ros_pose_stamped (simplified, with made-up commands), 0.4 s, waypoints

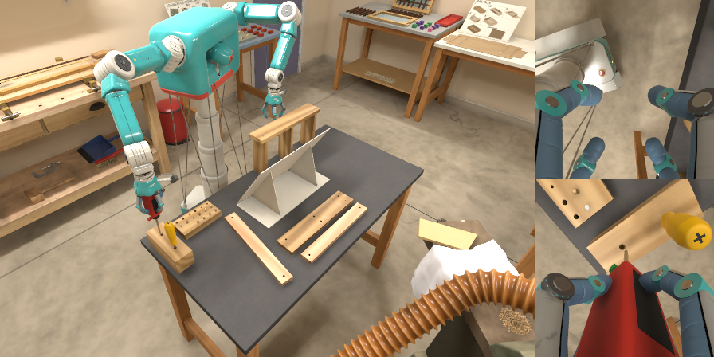R 235 -754 226, -1 -1 -100, -21 -98 1, 35, tips 0 -23 122, 25 0 122, 0 25 123, -24 0 122. L 346 91 143, 1 -2 -100, 89 46 0, 56, tips 0 34 123, 34 0 123, 0 -35 123, -35 0 123. Base. Camera 887 -1358 1033, -28 71 -65, 93 37 1
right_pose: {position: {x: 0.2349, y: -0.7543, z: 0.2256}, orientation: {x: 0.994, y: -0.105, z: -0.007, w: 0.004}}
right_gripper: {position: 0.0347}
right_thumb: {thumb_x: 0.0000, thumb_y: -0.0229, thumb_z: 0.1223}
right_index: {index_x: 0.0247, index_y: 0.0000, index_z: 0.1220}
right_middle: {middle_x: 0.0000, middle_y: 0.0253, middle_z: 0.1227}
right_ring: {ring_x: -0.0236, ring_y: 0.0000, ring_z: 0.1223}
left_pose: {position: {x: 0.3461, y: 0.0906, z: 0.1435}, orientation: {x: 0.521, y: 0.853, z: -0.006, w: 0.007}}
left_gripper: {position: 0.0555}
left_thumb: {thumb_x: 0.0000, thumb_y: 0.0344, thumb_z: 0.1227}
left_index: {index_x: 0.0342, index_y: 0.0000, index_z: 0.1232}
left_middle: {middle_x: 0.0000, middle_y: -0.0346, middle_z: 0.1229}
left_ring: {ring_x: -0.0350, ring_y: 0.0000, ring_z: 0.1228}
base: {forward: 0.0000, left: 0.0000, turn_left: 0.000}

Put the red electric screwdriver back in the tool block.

right_pose: {position: {x: 0.2341, y: -0.7468, z: 0.2170}, orientation: {x: 0.994, y: -0.105, z: -0.010, w: 0.005}}
right_gripper: {position: 0.0200}
right_thumb: {thumb_x: 0.0000, thumb_y: 0.0101, thumb_z: 0.0994}
right_index: {index_x: -0.0183, index_y: 0.0000, index_z: 0.0870}
right_middle: {middle_x: 0.0000, middle_y: -0.0198, middle_z: 0.0857}
right_ring: {ring_x: 0.0194, ring_y: 0.0030, ring_z: 0.0863}
left_pose: {position: {x: 0.3459, y: 0.0909, z: 0.1435}, orientation: {x: 0.521, y: 0.853, z: -0.006, w: 0.007}}
left_gripper: {position: 0.0553}
left_thumb: {thumb_x: 0.0000, thumb_y: 0.0349, thumb_z: 0.1225}
left_index: {index_x: 0.0345, index_y: 0.0000, index_z: 0.1233}
left_middle: {middle_x: 0.0000, middle_y: -0.0343, middle_z: 0.1227}
left_ring: {ring_x: -0.0355, ring_y: 0.0000, ring_z: 0.1228}
base: {forward: 0.0003, left: 0.0000, turn_left: 0.000}
